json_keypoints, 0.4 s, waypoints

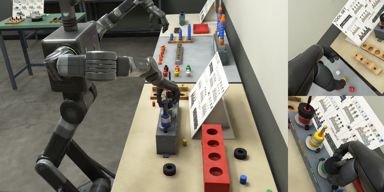R 422 -102 168, -3 -1 -100, 82 58 -3, 51, tips 14 13 125, 23 78 125, 6 79 126, -10 41 58, -22 40 54. L 332 449 342, 0 0 -100, -94 34 0, 57, tips 15 -11 124, 24 -83 126, 6 -83 125, -10 -40 66, -22 -40 59. Base. Camera 531 -1297 832, -16 87 -46, 99 14 -7
{"right": {"points": [424.9, -100.3, 288.1, 392.8, -122.3, 169.3, 450.4, -81.4, 167.1], "thumb": [14.4, 13.1, 124.8], "index": [23.2, 78.4, 125.3], "middle": [6.1, 79.1, 125.5], "ring": [-10.3, 40.8, 58.4], "little": [-22.2, 40.5, 53.6]}, "left": {"points": [332.2, 449.3, 462.2, 296.1, 462.3, 342.2, 368.4, 436.2, 342.3], "thumb": [15.3, -11.1, 124.5], "index": [23.5, -82.9, 126.0], "middle": [6.2, -82.8, 125.0], "ring": [-9.7, -39.9, 65.9], "little": [-21.8, -39.6, 59.1]}, "base": [0.0, 0.0, 0.000]}

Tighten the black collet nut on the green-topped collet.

{"right": {"points": [425.8, -98.5, 288.2, 407.6, -131.1, 168.8, 439.0, -68.1, 167.6], "thumb": [14.5, 14.1, 124.8], "index": [23.2, 79.4, 125.3], "middle": [6.0, 79.3, 125.5], "ring": [-10.2, 40.3, 62.8], "little": [-21.2, 40.4, 56.2]}, "left": {"points": [332.5, 450.2, 461.9, 296.2, 462.9, 341.9, 368.5, 436.8, 341.9], "thumb": [15.3, -10.5, 124.1], "index": [23.5, -83.4, 125.9], "ring": [-9.7, -39.8, 65.9], "little": [-21.7, -39.6, 59.1]}, "base": [-0.3, 0.3, 0.000]}
